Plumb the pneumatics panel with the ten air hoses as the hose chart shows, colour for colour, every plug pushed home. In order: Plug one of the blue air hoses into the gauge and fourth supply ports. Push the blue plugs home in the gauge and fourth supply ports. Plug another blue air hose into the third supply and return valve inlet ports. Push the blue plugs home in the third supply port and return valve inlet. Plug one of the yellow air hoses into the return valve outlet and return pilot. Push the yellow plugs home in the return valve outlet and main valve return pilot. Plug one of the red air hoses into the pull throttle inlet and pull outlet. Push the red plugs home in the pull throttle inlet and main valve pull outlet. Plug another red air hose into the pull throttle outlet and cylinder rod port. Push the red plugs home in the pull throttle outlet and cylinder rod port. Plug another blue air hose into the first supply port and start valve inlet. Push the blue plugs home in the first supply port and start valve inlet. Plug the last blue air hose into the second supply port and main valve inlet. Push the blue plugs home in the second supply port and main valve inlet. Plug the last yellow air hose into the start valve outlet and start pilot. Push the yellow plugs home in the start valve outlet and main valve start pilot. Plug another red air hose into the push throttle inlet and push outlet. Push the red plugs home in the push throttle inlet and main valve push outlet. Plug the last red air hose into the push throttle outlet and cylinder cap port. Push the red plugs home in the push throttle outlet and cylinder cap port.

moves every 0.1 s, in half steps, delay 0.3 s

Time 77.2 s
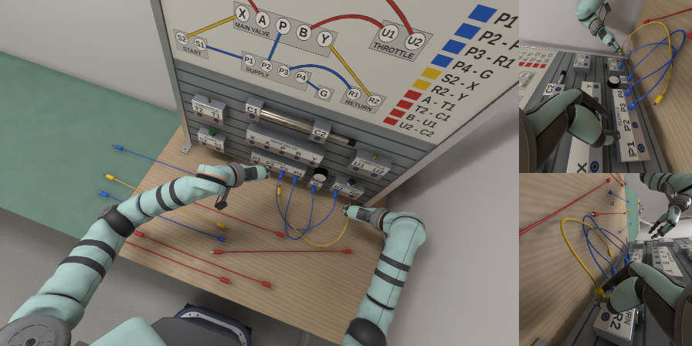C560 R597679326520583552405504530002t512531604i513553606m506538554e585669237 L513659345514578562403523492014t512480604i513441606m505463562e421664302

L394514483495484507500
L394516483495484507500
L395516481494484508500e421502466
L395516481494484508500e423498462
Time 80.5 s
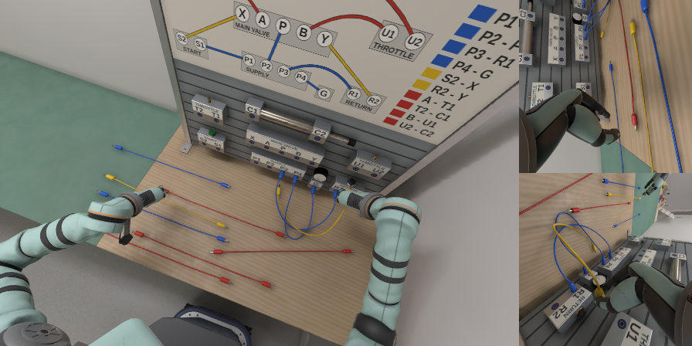C560 R581646326550567555414531541002t513531604i513552606m506538554e588657244 L440676331470582549415500447013t513478604i513441606m505463562e367662275

R450404480507498479500m500500501e497428532
R459404469505492485500t500506498e503424519
R464404458504484491500t500507498i501492498e508422506
R466404453503482493500t500508497i501490497e509422499
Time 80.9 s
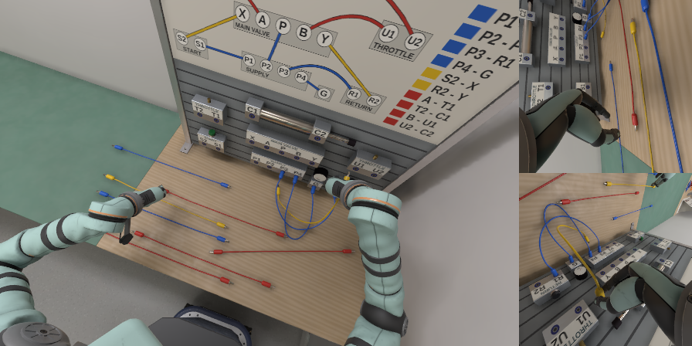C560 R569625324566550557425546547002t513531604i513552606m506538553e587641252 L440677331470582549415500447013t513478604i513441606m505463562e367662275

R468404453502480494500t501510497i502489497e503422499
R467402455502480494500t501511496i502488496e500420496
R464404458502482494500t501512496i502486496m500500499e493420497
R454420465503484499500t501513495i502485495
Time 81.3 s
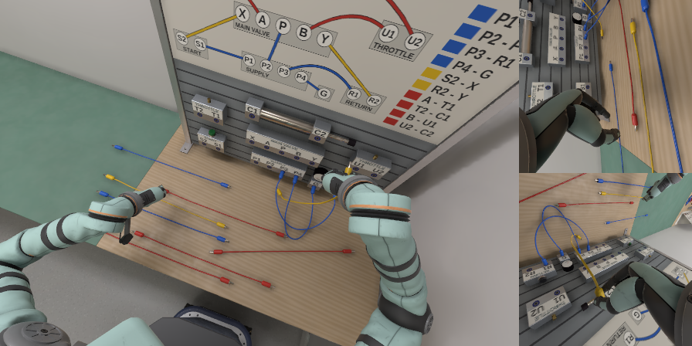C560 R560601314562542566423551539002t513531604i513552606m506538554e589623252 L440676331470582549415500447013t513478604i513441606m505463562e367662275

R441438475506488507500
R422464490508494517500
R403484502508500523500e453488538
R394496509508504527500e443496545
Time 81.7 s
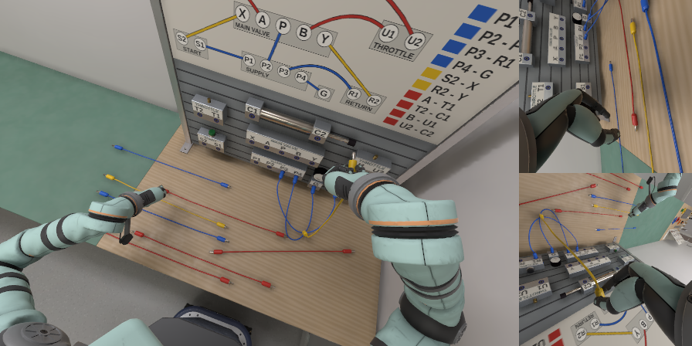C560 R549584307554540574420551531001t513531604i513552606m506538553e586607252 L440676331470582549415500447013t513478604i513441606m505463562e367662275

R391500510509504530500e442504544
R394498509509502530500e438506543
R394498509509502530500e435506539
R394500509509504530500e431510538
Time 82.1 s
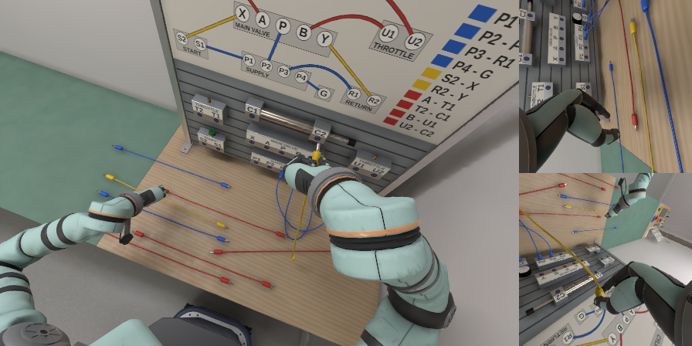C560 R529583309549544575413535535001t513531604i513552606m506538553e575604260 L440677332470582549415500447013t513478604i513441606m505463562e367662275

R394498509511504529500e428512534
R394500509511504529500e426516531
R395500507511504531500e425518527
R395500507509502530500
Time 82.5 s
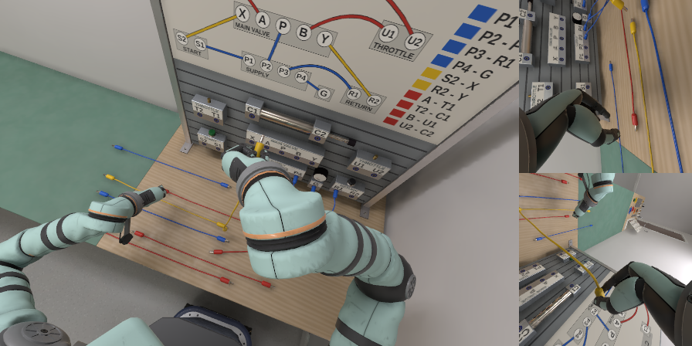C560 R504583312541550577409513540001t513531604i513552606m506538553e560604268 L440676331470582549415500447013t513478604i513441606m505463562e367662275

R396500509509502530500
R398500510510504528500
R408504506508504527500e445494502
R447518497499508523500e486484496 L502496496
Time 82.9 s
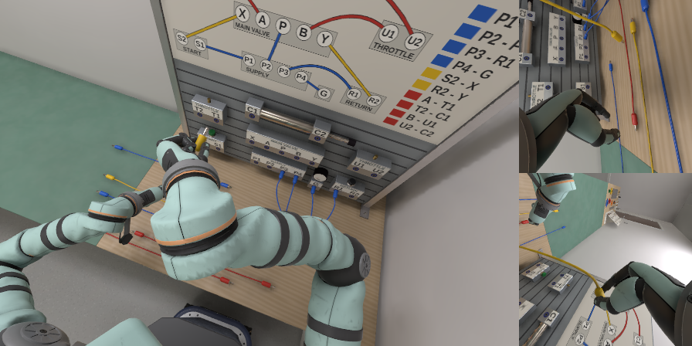C560 R480583314532553579410490543001t513531604i513552606m506538553e542605273 L440676331470582549415500447013t513478604i513441606m505463562e367662275

R498534488488512519500e517488496
R544550480474516515500e538502499
R572560474464518513500e555510498
R579562473461518509500e563510495
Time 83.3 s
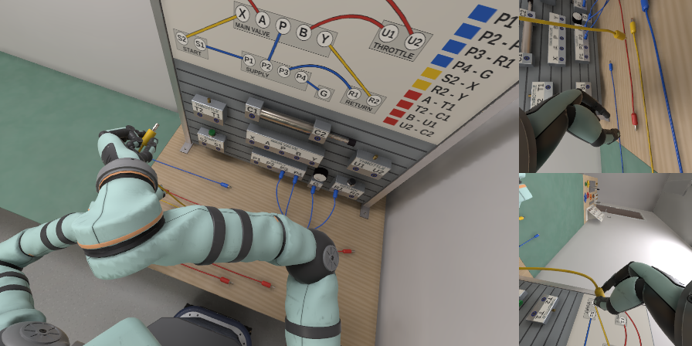C560 R464587315527558577417474548001t513531604i513552606m506538553e537602272 L439677331470582549415501447013t513478604i513441606m505463562e368662275

R579562473459520509500e565510491
R579564473459522509500
R581564474459520509500
R582564472458520510500
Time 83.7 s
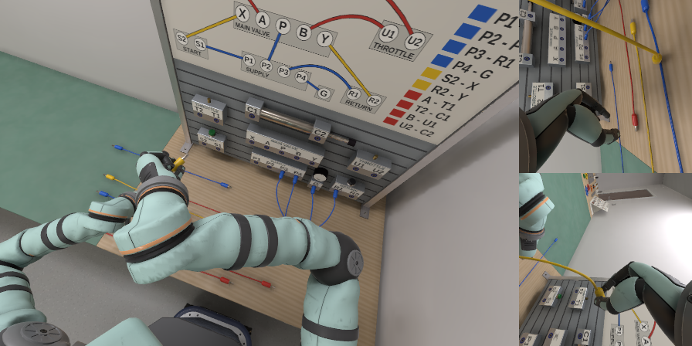C560 R481604309530580552428483567001t512531604i513552606m506538553e551604271 L440676331470582549415500447013t513478604i513441606m505463562e367662275

R584566473459520509500
R581566474462520508500e568530473
R578568475465522506500e562536472
R575574473476526500500e559532469
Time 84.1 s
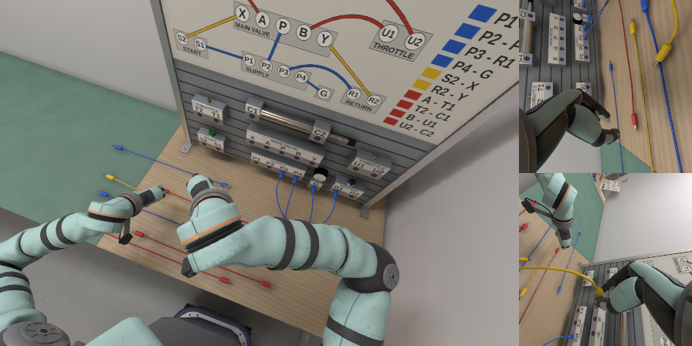C560 R496617303529592526438498579001t512531604i513552606m506538553e567607266 L440676331470582549415501447013t513478604i513441606m505463562e367662275

R570578474490530493500e554524467
R568580475501532487500e544522469
R563580475506534485500e536520472
R561582474507534483500e530518476
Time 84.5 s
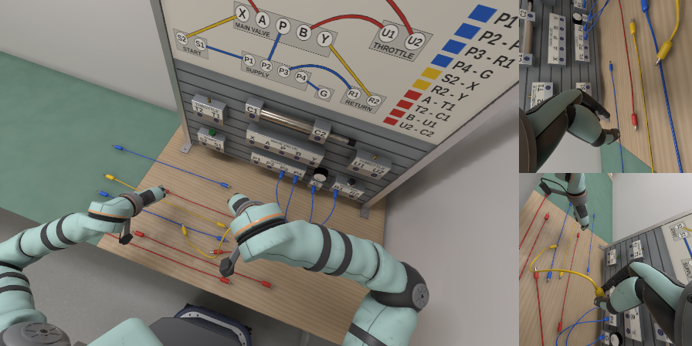C560 R513634297529596501454513588001t512531604i513552606m506538553e581614259 L440677331470582549415500447013t513478604i513441606m505463562e367662275

R563582475508534482500e524516480
R563582475508534482500e521518483
R561582474507534483500e514520487
R561584474507536483500e510522491
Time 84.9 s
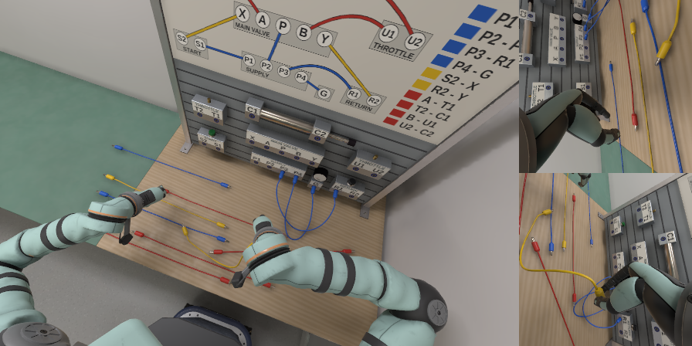C560 R528653291540592497479512597001t512531604i513552606m506538553e588618253 L440676331470582549415500447013t513478604i513441606m505463562e367662275

R560582476510534482500e506526496
R553576479510532482500e498528504
R539570484506528485500e491524511
R516546494504518491500e481508520
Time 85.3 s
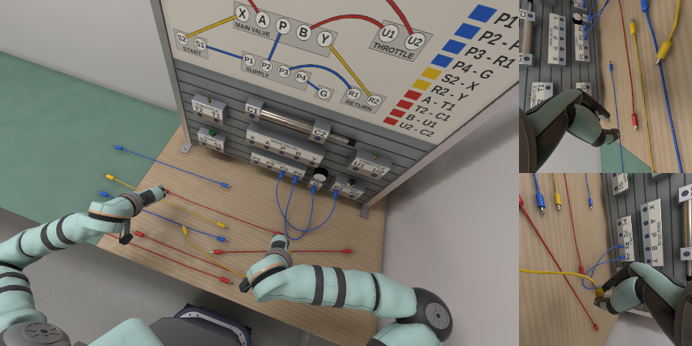C560 R544675286551586490510506599001t512531604i513552606m506538553e591622250 L440676331470582549415500447013t513478604i513441606m505463562e367662275

R493520501502510494500t503513496
R488504502
Rt502511496i501487495
R499498497t501507498i500492498
